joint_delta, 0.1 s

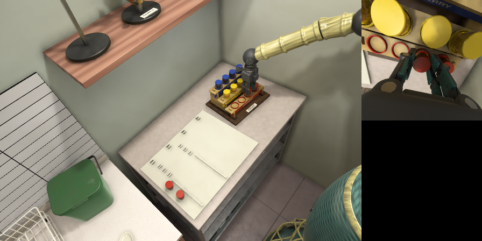R joints 139 45 17 96 -56 -58 28, 751 -471 123, 0 -1 -100, -15 -99 1, 36. Torso joints 661. Base. Camera 274 438 1123, 51 -38 -77, -74 -65 -16

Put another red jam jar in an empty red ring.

R495499498502498508502495 B500500500
